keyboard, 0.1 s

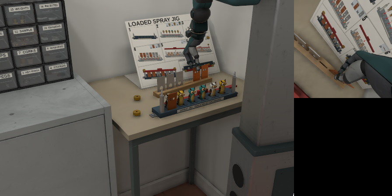R 205 479 1341, 30 90 -31, -49 43 76, 0, tips 20 32 126, 20 44 118, 5 35 72. Base. Camera 551, -1 42 91, 100 2 0

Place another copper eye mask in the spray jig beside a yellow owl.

> a1 r6 w1 thumb 0 2 -1
